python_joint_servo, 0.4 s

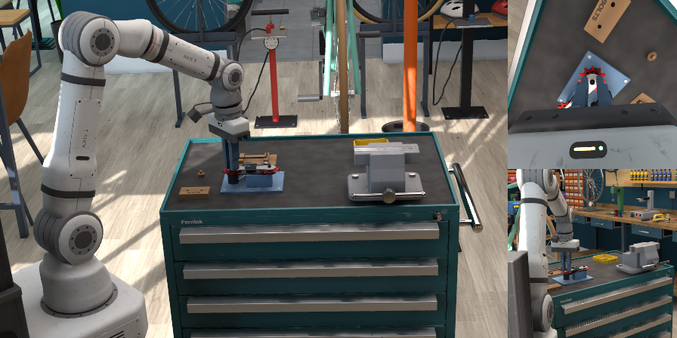R joints -1 11 110 0 59 7, 510 8 68, 0 0 -100, 11 99 0, 13. Torso joints 454. Base. Camera -640 -1465 856, 58 71 -40, 75 -66 -6
arm.servo_j([-0.018, 0.192, 1.921, -0.002, 1.028, 0.130])
arm.gripper.move(0.013)
torso.move(0.454)
base.move(0.000, 0.000, 0.000)

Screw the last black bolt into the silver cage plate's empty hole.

arm.servo_j([-0.019, 0.192, 1.921, -0.002, 1.027, -0.749])
